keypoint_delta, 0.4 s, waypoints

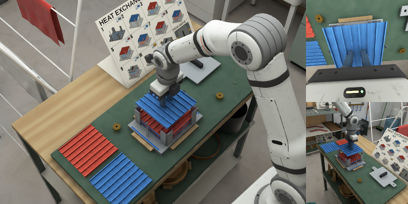R 34 1049 786, -1 100 0, 70 0 71, 23. Base. Camera 2047, -1 80 60, 100 1 0

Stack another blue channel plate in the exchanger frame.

R500521499507500507492500493 B500500500
